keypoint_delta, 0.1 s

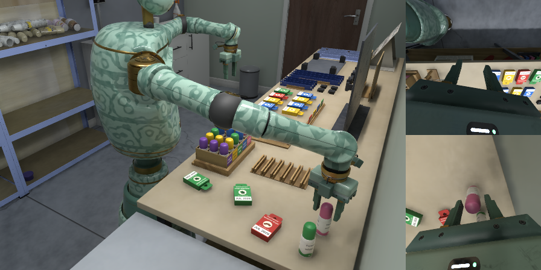R 332 613 681, 2 100 2, 69 0 -73, 50. L 128 507 1565, 0 100 2, 71 -2 71, 50. Base. Camera 697, -1 48 88, 100 2 0

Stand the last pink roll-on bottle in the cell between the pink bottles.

R500501500517499483484499517 L500500500 B500500500
